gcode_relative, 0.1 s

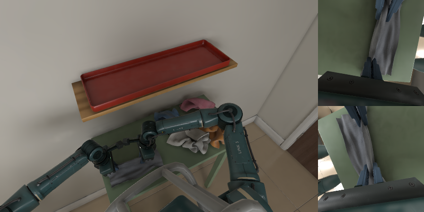R 441 -47 32, 0 24 -97, 99 -10 -2, 13. L 458 74 30, 1 -24 -97, -99 11 -4, 3. Base. Camera 53 44 836, 60 -29 -75, -44 -90 -1

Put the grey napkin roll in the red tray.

T1 G91 G1 X0.2 Y0.1 Z2.0 A0.0 B0.0 C0.0 S8.4
T2 G91 G1 X0.1 Y0.0 Z1.9 A0.0 B0.0 C0.0 S1.3
